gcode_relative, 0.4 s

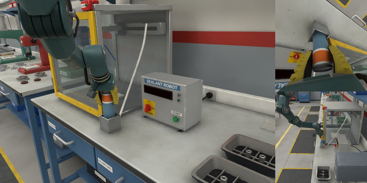R 51 425 125, 6 45 -89, -99 11 -1, 44. Base. Camera 165 -413 443, 1 95 -32, 100 -2 -5

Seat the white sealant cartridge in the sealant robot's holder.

G91 G1 X-0.1 Y1.4 Z2.1 A-0.2 B0.0 C0.1 S63.9
